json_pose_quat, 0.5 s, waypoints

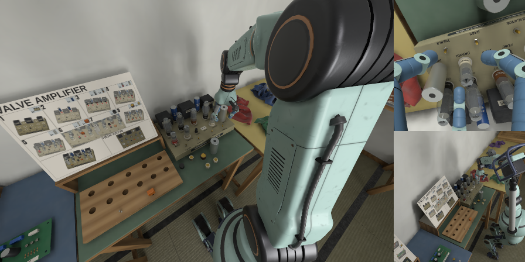R 387 -186 183, 1 0 -100, 71 71 1, 64, tips 0 -40 146, 34 20 146, -35 20 146. Base. Camera 43 170 629, 55 -34 -77, -52 -85 0
{"arm": {"position": [0.387, -0.186, 0.183], "rotation": [0.006, 0.381, 0.924, 0.001], "gripper": 0.064, "thumb": [0.000, -0.040, 0.146], "index": [0.034, 0.020, 0.146], "middle": [-0.035, 0.020, 0.146]}, "base": [0.000, 0.000, 0.000]}

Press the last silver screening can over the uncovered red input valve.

{"arm": {"position": [0.322, -0.111, 0.129], "rotation": [-0.007, 0.251, 0.968, -0.001], "gripper": 0.063, "middle": [-0.035, 0.021, 0.146]}}
